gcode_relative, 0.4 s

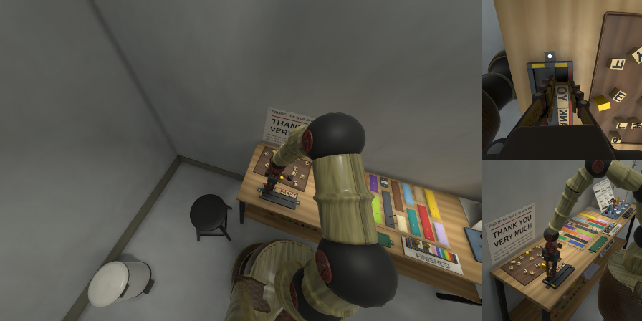R 478 145 56, 0 0 -100, 100 -7 0, 25. Base. Camera 44 212 956, 53 14 -84, 26 -96 0

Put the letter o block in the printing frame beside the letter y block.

G91 G1 X-0.8 Y0.2 Z-15.1 A0.0 B0.0 C0.0 S16.1
